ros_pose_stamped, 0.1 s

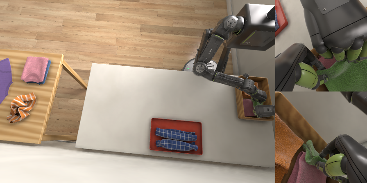R 447 80 87, 27 27 -93, 0 96 28, 0, tips 14 43 124, 16 61 125, 7 45 63, -10 43 56, -22 42 51. L 527 82 87, 1 27 -96, 0 96 27, 2, tips 13 -31 125, 17 -51 125, 7 -45 63, -10 -43 56, -22 -42 51. Base. Camera 784 -716 1125, -29 -3 -96, -10 99 0
right_pose: {position: {x: 0.4467, y: 0.0805, z: 0.0867}, orientation: {x: 0.019, y: 0.981, z: 0.139, w: 0.134}}
right_gripper: {position: 0.0000}
right_thumb: {thumb_x: 0.0145, thumb_y: 0.0427, thumb_z: 0.1239}
right_index: {index_x: 0.0157, index_y: 0.0614, index_z: 0.1255}
right_middle: {middle_x: 0.0069, middle_y: 0.0447, middle_z: 0.0630}
right_ring: {ring_x: -0.0103, ring_y: 0.0431, ring_z: 0.0560}
right_little: {little_x: -0.0220, little_y: 0.0420, little_z: 0.0511}
left_pose: {position: {x: 0.5270, y: 0.0822, z: 0.0870}, orientation: {x: -0.001, y: 0.991, z: 0.135, w: 0.003}}
left_gripper: {position: 0.0020}
left_thumb: {thumb_x: 0.0131, thumb_y: -0.0309, thumb_z: 0.1252}
left_index: {index_x: 0.0167, index_y: -0.0506, index_z: 0.1254}
left_middle: {middle_x: 0.0067, middle_y: -0.0450, middle_z: 0.0626}
left_ring: {ring_x: -0.0097, ring_y: -0.0427, ring_z: 0.0560}
left_little: {little_x: -0.0220, little_y: -0.0420, little_z: 0.0508}
base: {forward: 0.0000, left: 0.0000, turn_left: 0.000}

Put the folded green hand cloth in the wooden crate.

right_pose: {position: {x: 0.4471, y: 0.0763, z: 0.0835}, orientation: {x: 0.018, y: 0.982, z: 0.130, w: 0.135}}
right_thumb: {thumb_x: 0.0168, thumb_y: 0.0631, thumb_z: 0.1155}
right_index: {index_x: 0.0190, index_y: 0.0392, index_z: 0.1169}
right_middle: {middle_x: 0.0069, middle_y: 0.0443, middle_z: 0.0634}
right_ring: {ring_x: -0.0105, ring_y: 0.0434, ring_z: 0.0559}
right_little: {little_x: -0.0214, little_y: 0.0415, little_z: 0.0513}
left_pose: {position: {x: 0.5274, y: 0.0779, z: 0.0828}, orientation: {x: -0.001, y: 0.992, z: 0.127, w: 0.003}}
left_gripper: {position: 0.0000}
left_thumb: {thumb_x: 0.0170, thumb_y: -0.0575, thumb_z: 0.1154}
left_index: {index_x: 0.0214, index_y: -0.0276, index_z: 0.1145}
left_middle: {middle_x: 0.0067, middle_y: -0.0448, middle_z: 0.0632}
left_ring: {ring_x: -0.0099, ring_y: -0.0423, ring_z: 0.0561}
left_little: {little_x: -0.0214, little_y: -0.0412, little_z: 0.0514}
base: {forward: 0.0000, left: -0.0001, turn_left: 0.000}
